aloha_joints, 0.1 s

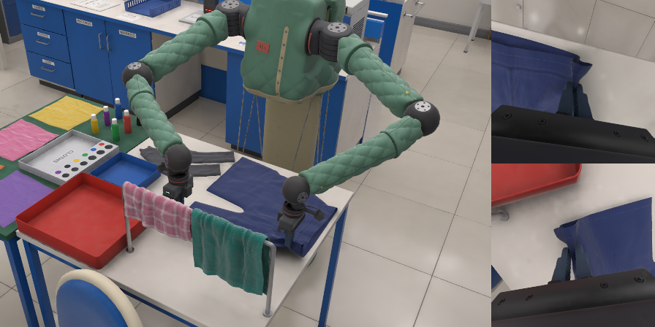R joints 78 15 -89 72 77 -83 -33, 911 52 98, 4 0 -100, -100 0 -4, 10. L joints 79 57 -96 92 82 -73 -53, 820 427 64, 4 0 -100, 100 0 4, 5. Torso joints 729. Base. Camera 2046 899 1242, -73 -39 -56, -49 87 4
[1.386, 0.996, -1.681, 1.602, 1.428, -1.269, -0.932, 0.04, 1.368, 0.266, -1.558, 1.258, 1.349, -1.443, -0.569, 0.09, 0.729, 0.000, 0.000, 0.000]

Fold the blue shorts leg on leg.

[1.399, 1.029, -1.679, 1.660, 1.406, -1.268, -0.903, 0.00, 1.390, 0.297, -1.547, 1.348, 1.347, -1.469, -0.514, 0.05, 0.729, 0.000, 0.000, 0.000]
